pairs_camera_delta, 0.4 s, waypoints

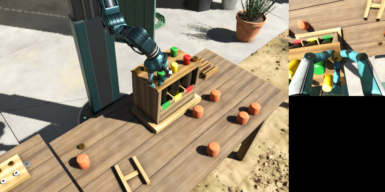R 47 -60 1096, 0 70 72, -100 3 -3, 23, tips 0 -20 152, 16 9 151, -17 10 152. Base. Camera 1037, 0 -70 -72

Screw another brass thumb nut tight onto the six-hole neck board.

position x=+0 y=-1 z=+0 rotation rx=-0.2 ry=+16.2 rz=+16.1 grip=+1 thumb thumb_x=+0 thumb_y=-1 thumb_z=+0 index index_x=+0 index_y=+0 index_z=+0 middle middle_x=-1 middle_y=+1 middle_z=+0 | base forward=+0 left=+0 turn_left=+0.0
